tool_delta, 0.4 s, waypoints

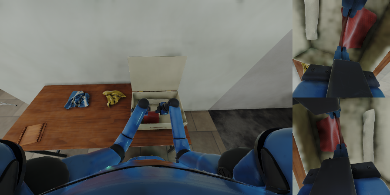R 96 749 405, -39 90 21, -4 -25 97, 3. L -11 749 399, 2 97 25, 3 25 -97, 5. Base. Camera 873, 0 80 60, 100 0 0

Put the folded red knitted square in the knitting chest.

R488552526508500504497 L499448529490500500499 B500500500
